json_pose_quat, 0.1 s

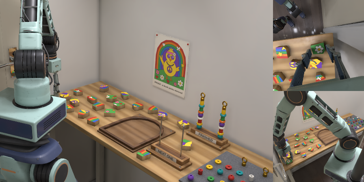R 447 180 48, 0 0 -100, 33 94 0, 57. Base. Camera -1116 -807 848, 87 30 -39, 34 -94 4
{"arm": {"position": [0.447, 0.180, 0.048], "rotation": [0.001, -0.166, -0.986, 0.000], "gripper": 0.057}, "base": [0.000, 0.000, 0.000]}

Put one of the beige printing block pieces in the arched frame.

{"arm": {"position": [0.447, 0.179, 0.038], "rotation": [0.001, -0.166, -0.986, -0.001]}}
